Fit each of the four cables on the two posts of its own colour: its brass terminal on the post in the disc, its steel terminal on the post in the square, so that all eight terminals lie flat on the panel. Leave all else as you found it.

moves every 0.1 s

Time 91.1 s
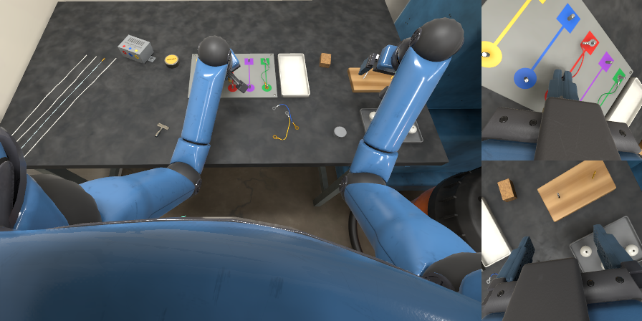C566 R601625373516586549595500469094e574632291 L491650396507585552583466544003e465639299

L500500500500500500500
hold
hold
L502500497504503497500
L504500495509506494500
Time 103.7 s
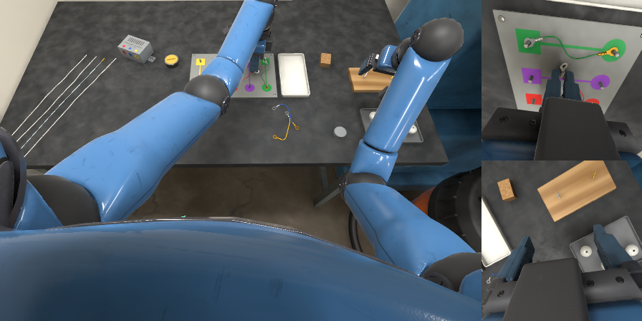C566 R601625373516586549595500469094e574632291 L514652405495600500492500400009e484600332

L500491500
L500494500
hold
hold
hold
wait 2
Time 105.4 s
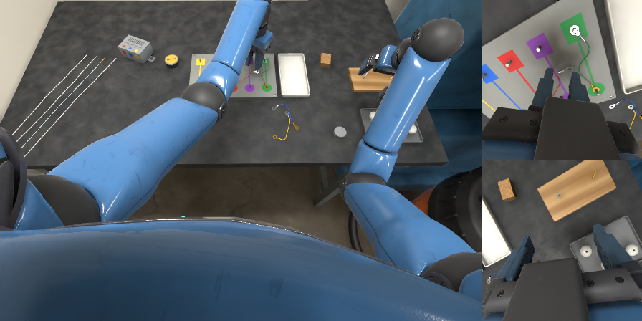C566 R601625373516586549595500469094e574632291 L514649406502600503582500442027e482605331

L499500500503461499500
L500499501503461499497
L499500501503462500500
L498500500503462500500
L498499500503462501500
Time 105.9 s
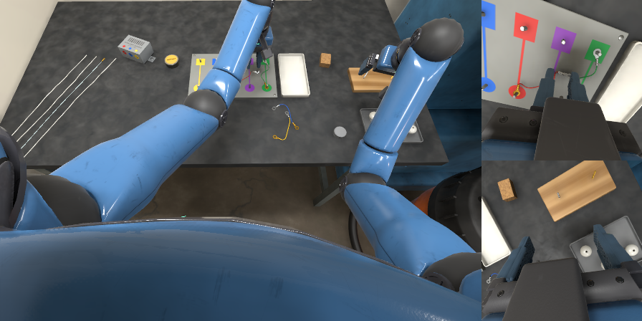C566 R601625373516586549595500469094e574632291 L513649406498600510599500513024e483608328

L498499500503461501500
L498499500503462501500
L498500499502462502500
L498499499502461503500
L498499499502462503500
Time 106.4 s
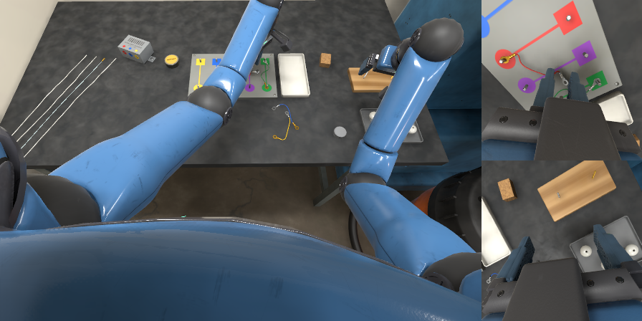C566 R601625373516586549595500469094e574632291 L512649406486599509558501582024e486604329

L498499498502464503500
L498499498501467502500
L499499498501475502500
L499499499500484501500
L500500499500492501500
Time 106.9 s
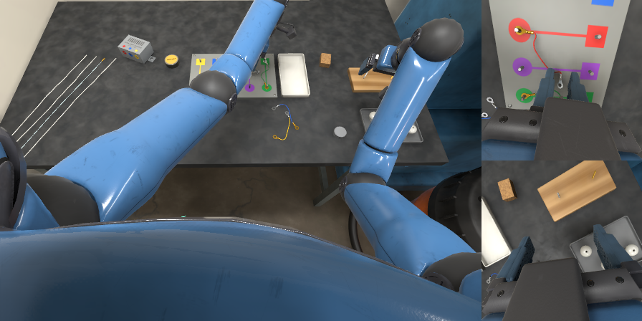C566 R601625373516586549595500469094e574632291 L511649405479598502510500599024e488597333

hold
hold
hold
L500504500500500499497
L500509500
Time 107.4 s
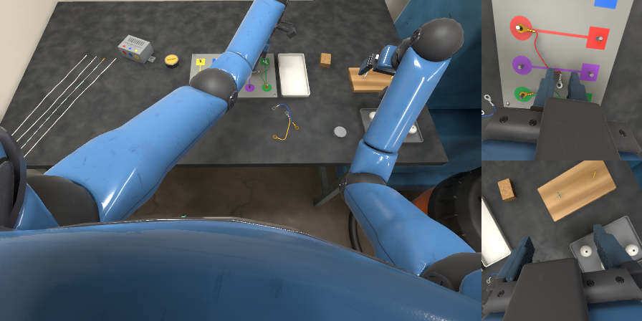C566 R601625373516586549595500469094e574632291 L511649405479598501506500600024e488596333

L500511500
L500510500
L500508500
L500506500500500500497
hold
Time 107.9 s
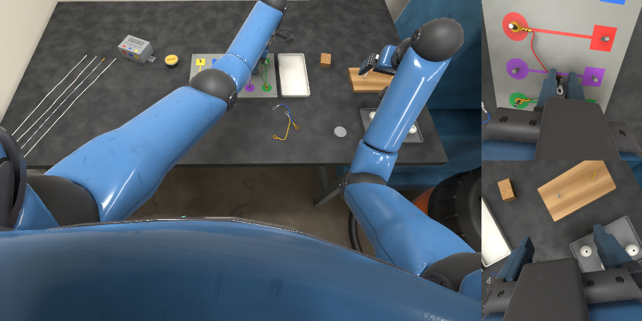C566 R601625373516586549595500469094e574632291 L511654405479598501506500600018e488596333

L500500500500500500497
hold
L500500499500500500497
hold
L500500500500500500497
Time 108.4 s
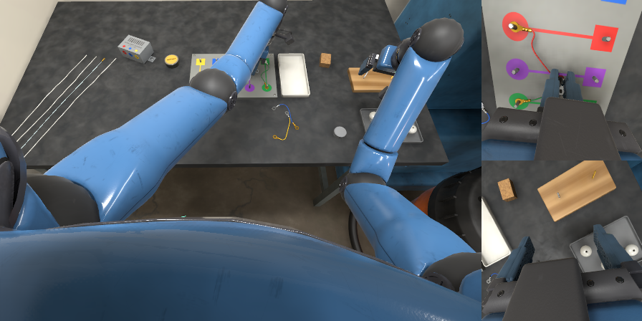C566 R601625373516586549595500469094e574632291 L511655405479598501506500600012e488597333

hold
L500499500500500500497
hold
hold
hold
hold
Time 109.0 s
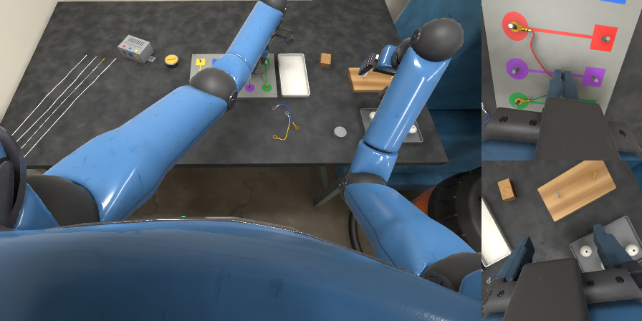C566 R601625373516586549595500469094e574632291 L511655405479598501506500600004e488596333

L500501500500500500496
L500503500
L500504500
L500506500500500500508
L499507500
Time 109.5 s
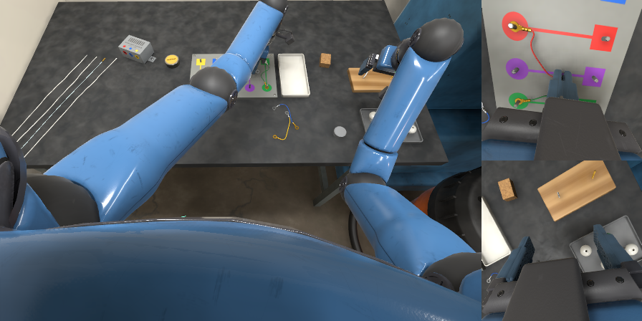C566 R601625373516586549595500469094e574632291 L511655406479598501506500600003e488596334

L499508500
hold
L500506500500500500508
hold
hold
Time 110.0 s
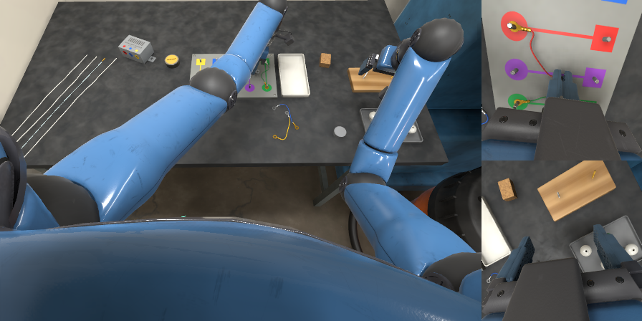C566 R601625373516586549595500469094e574632291 L511655406479598501505500600004e488596333

hold
hold
L500503500500501500490
L500500500500501500510
L500500500500500500509
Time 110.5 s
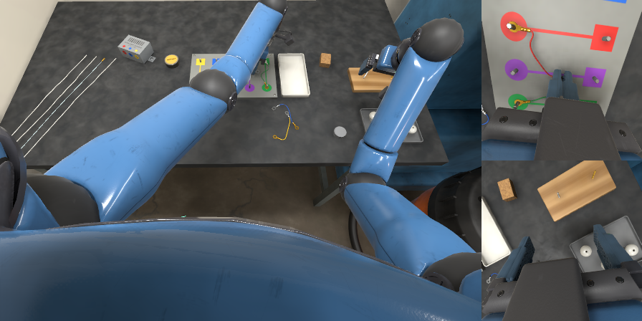C566 R601625373516586549595500469094e574632291 L511655405479598501506500600004e488597333

hold
hold
hold
R500500500
L500499500
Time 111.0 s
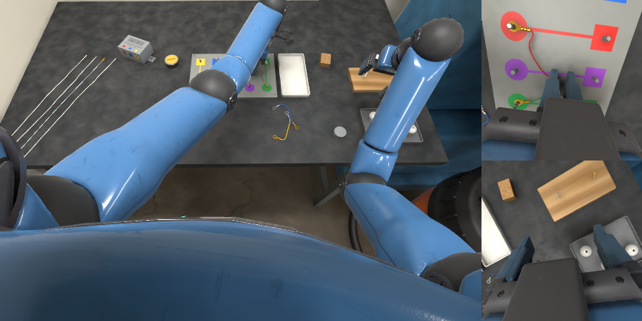C566 R601625373516586549595500469094e574632291 L511655405479598501506500600013e488597333

L500496500
L500492499
L500491499
L500492500
L500495500
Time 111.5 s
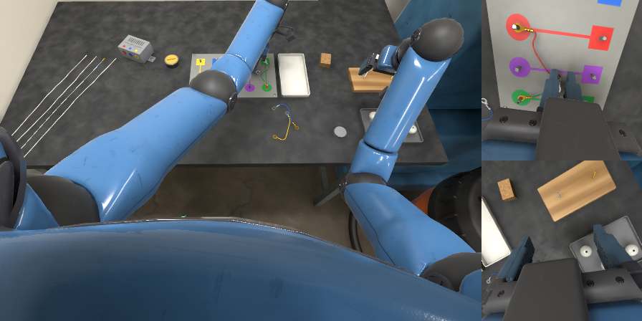C566 R601625373516586549595500469094e574632291 L511652405479598502506500600013e488597332

hold
hold
hold
L503500500499501494503
L507501499499502487497
L508502499499502483500
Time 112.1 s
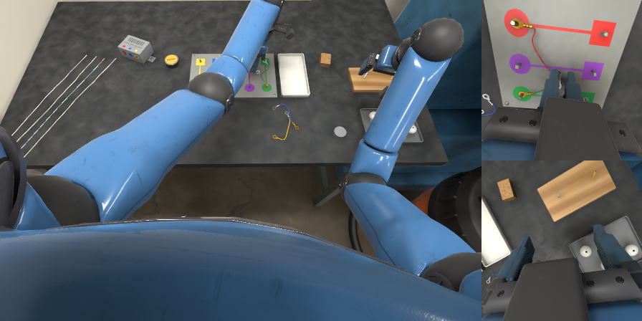C566 R601625373516586549595500469094e574632291 L512652405486599501507500600013e486600332

L509503498498502482500
L507504499498502487500
L503505500499501493500
L501505499
L500505499
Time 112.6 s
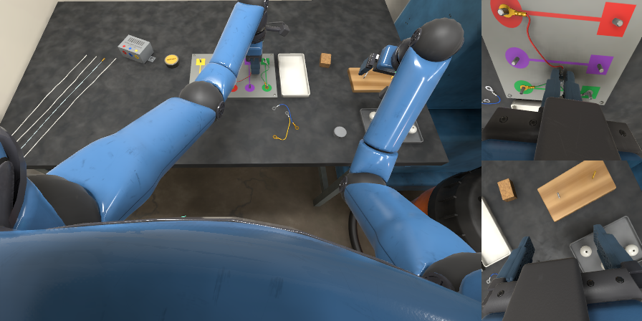C566 R601625373516586549595500469094e574632291 L516654404509600499510501599010e481604331

L500505500
L500504500
hold
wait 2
L500500500500500500490
hold
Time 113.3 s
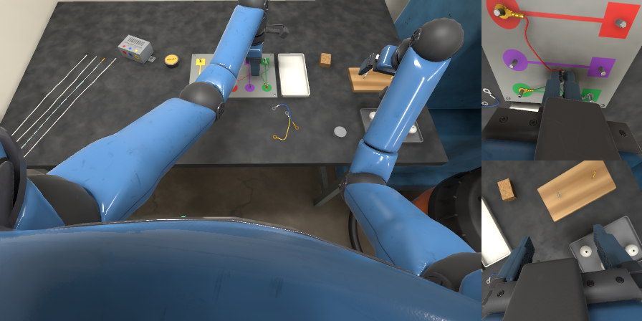C566 R601625373516586549595500469094e574632291 L516656405509600499510501600010e481604331

hold
hold
L500501500
hold
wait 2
L497499503498494500500
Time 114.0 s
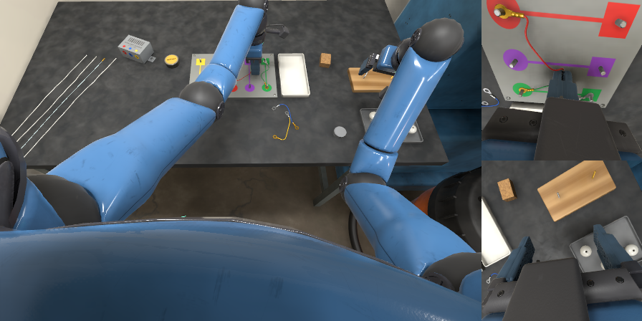C566 R601625373516586549595500469094e574632291 L516656405509600499510500600003e481604332

L494497506497488500500
L491496509497483500500
L488497511498478500500
L487498511500477500500
L488499511501477500500
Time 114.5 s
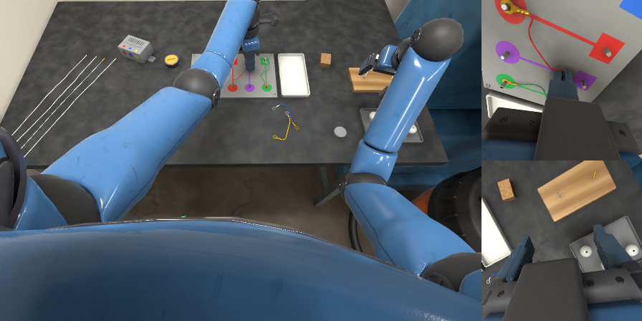C566 R601625373516586549595500469094e574632291 L510655410509600498475505597003e479599335

L488500510500477500500
L488499510500478500500
L488499509500479500500
L489499508500481500500
L491499507501484500500
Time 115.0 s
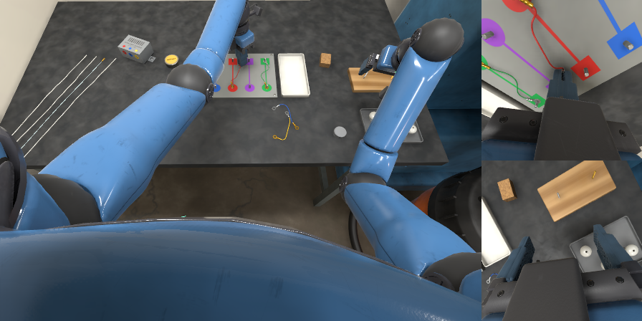C566 R601625373516586549595500469094e574632291 L504655415510600501438505578003e475598337

L493499506501486501500
L494497503500488501500
L494493500500490500500
L493491498500493500500
L491491497500496500500
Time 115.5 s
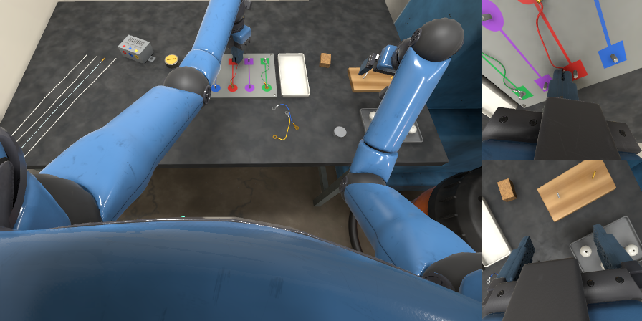C566 R601625373516586549595500469094e574632291 L500652416509600504423504563003e473600337

L488495497500498500500
L486498497
L487500496
L488500497
L493500498
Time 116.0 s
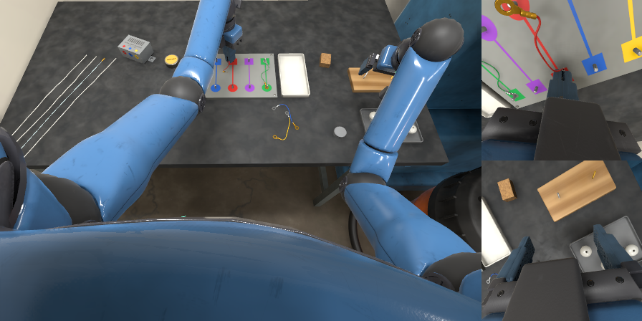C566 R601625373516586549595500469094e574632291 L494651414509600504421504562003e470605335

hold
hold
hold
hold
hold
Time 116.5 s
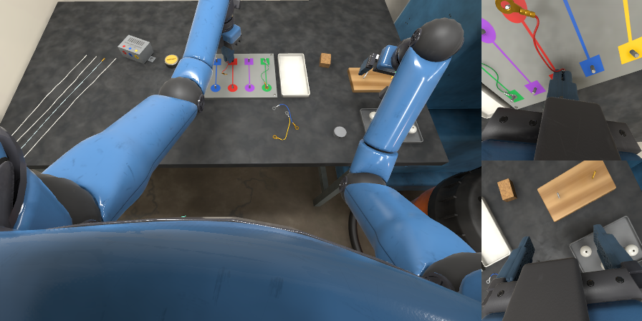C566 R601625373516586549595500469094e574632291 L493651414508600504422504562003e470605335

hold
hold
R491499500500495497497 L500491500
R481498501499488494491 L501482499
R470497502500480491500 L507478497500501500500
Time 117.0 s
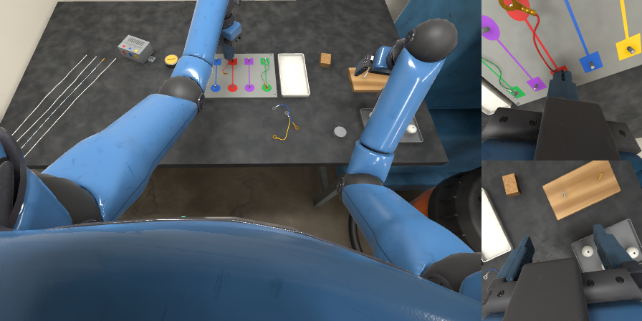C566 R597625373515585550597496478094e572632290 L493647414508600504422504562003e470604335

R460497502501474488483 L513478494500502500500
R454496503503471486500 L519480492500504500500
R451496504505469485493 L523483490499504500500
R450495504507468486500 L525485490499504500500
R449495504509468488493 L525485490500505500500
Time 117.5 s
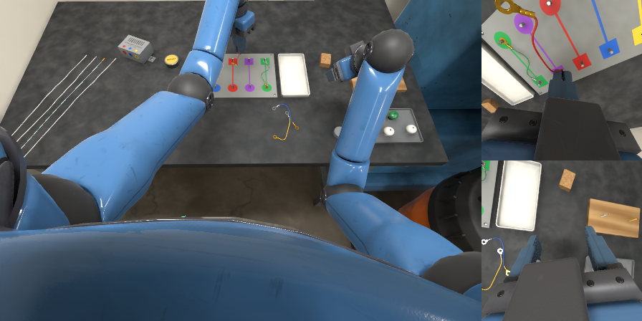C566 R574624375508579560592472526070e563637286 L502637410509600503425504566003e476602335

R449495504511468491500 L525485489500505500500
R448495504513468492493 L524486490500504500500
R447495504514469494500 L520488492500503500500
R446494503514469497492 L515491494500502500500
R446494502515468499500 L508495497500501500500
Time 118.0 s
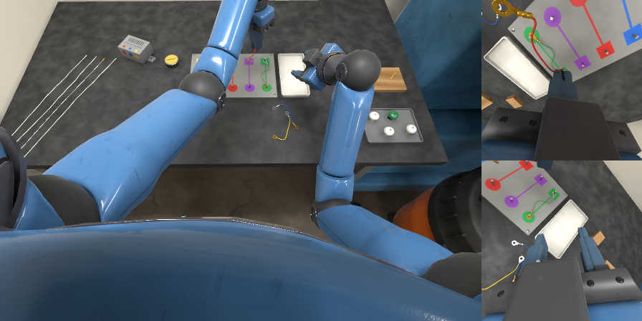C566 R542620377474562574553445565048e557641278 L515630405509600503431504572003e482599334

R446494501515468501494
R449494500514471504500
R456495500512474505500
R469496500508481505500
R481497499505488504500
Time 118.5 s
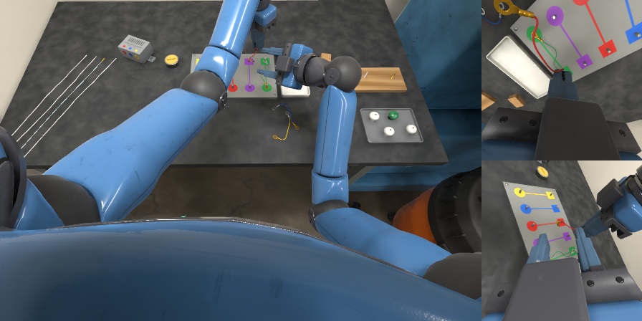C566 R517618378436543563521431569042e557641277 L516629405509600503431504572003e483599334

R491498499502494502500
R497499500500498501497
R500500500500500500497
R501500500500500500497
hold
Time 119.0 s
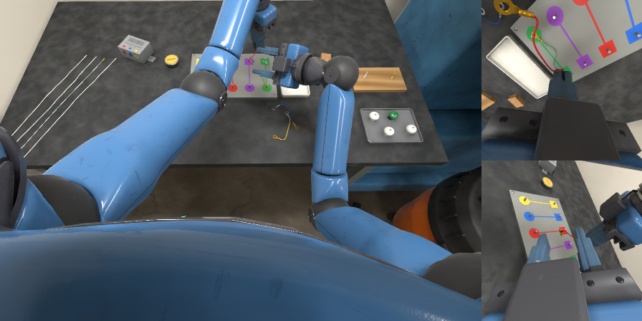C566 R514617377432541560518430569042e556641278 L516629405509600503431504572003e483599334

R500499500500500500497
hold
hold
hold
R497502502500502500492
R495505505500504500488
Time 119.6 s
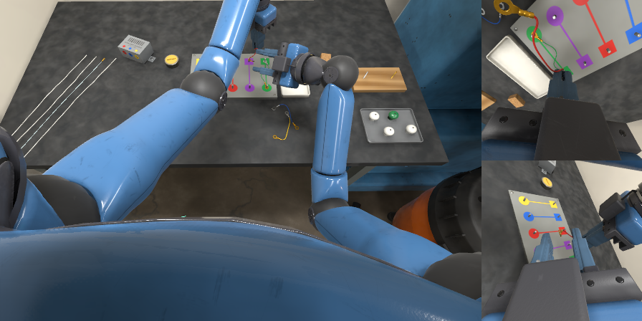C566 R514618378432541561519430568031e556641278 L516629405509600503431504572003e483599334

R493505506500504500500
R494504506500503500497
R494504506
R494504506
R494503506
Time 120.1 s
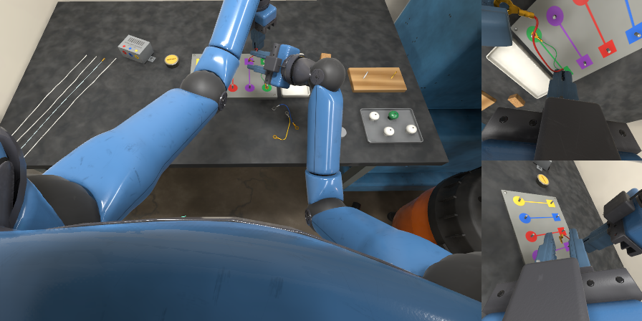C566 R510620381435541564522430568024e554641278 L516629405509600503431504572003e483599334

R494503505500500500496
R494504505
R495503505
hold
R499500500
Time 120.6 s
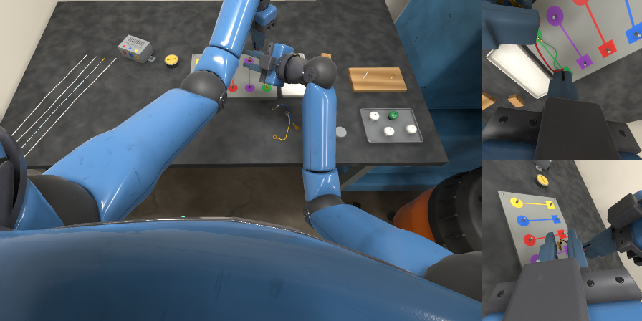C566 R508622384435541564522430568020e553640279 L516629405509600503431504572003e483599334

R500500499500500500480
hold
R500499500
hold
R500500500
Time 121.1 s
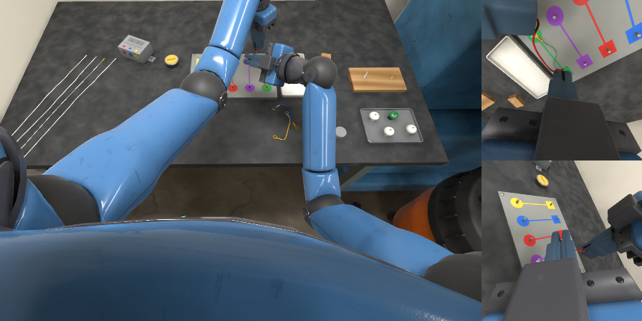C566 R507622384435541564522430568004e553640279 L516630405509600503431504572003e483599334

hold
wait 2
R500500499503500498500 L500499500499500499500
R500501499506500496500 L500499500498500498500
R499502499507500495500 L500500500498500497500
R499503498508499494500 L500500500497500497500
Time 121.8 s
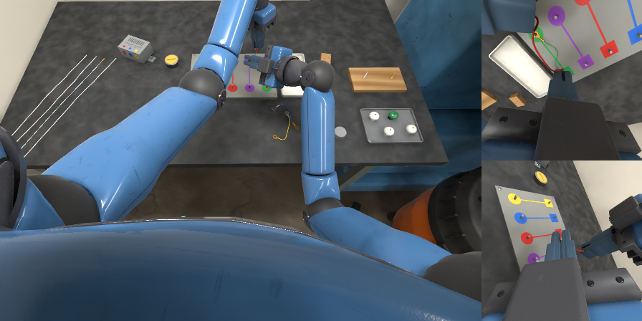C566 R507623384437540567518424563004e553641277 L516629405511599500431508572003e482598335

R499503498509499493500 L500499500497499497500
R499503498509499492500 L500499500497499496500
R500503498510499492500 L499500500497500496500
R500503498511499491500 L500499500497500496500
R499504497512499491500 L500499499496499496500
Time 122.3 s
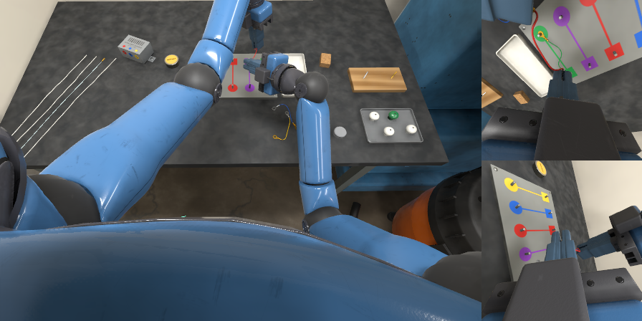C566 R507625383441536572504412547004e553643272 L516629405518598494431517571003e480596336

R499504497513499491500 L500499499496499495500
R500504498513499490500 L500499500496500495500
R500504498513499490500 L500500500496500495500
R500504498513499490500 L500499500496499495500
R500504498513499490500 L500500500496499495500
